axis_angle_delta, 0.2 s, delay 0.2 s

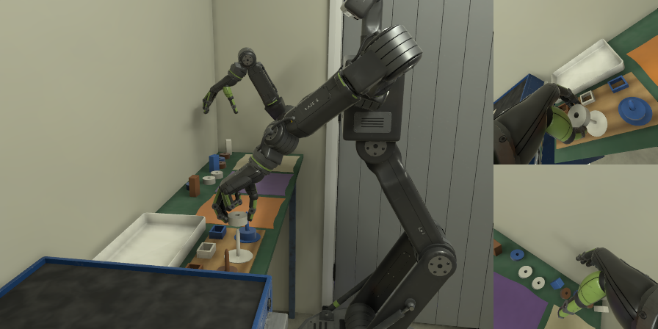R 552 -173 257, 0 0 -100, 100 0 0, 96, tips 15 -12 123, 21 106 124, 4 106 125, -13 107 122, -28 104 102. L 353 496 113, 0 1 -100, -99 -16 -1, 41, tips 15 -17 124, 24 -72 125, 6 -73 126, -10 -43 56, -22 -42 51. Base. Camera 135 1478 532, 18 -94 -28, -98 -18 -2

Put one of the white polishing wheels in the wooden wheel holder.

right position: 0.0 0.0 0.0
left position: 0.0 0.0 -1.0; rotation: -0.53 0.10 0.84 0.1; gripper: 2.6; thumb: 0.1 -1.2 -0.2; index: -0.1 0.7 -0.1; middle: 0.0 0.6 -0.3; ring: 0.0 0.0 0.0; little: 0.0 0.0 0.0
base: 0.0 0.0 0.0
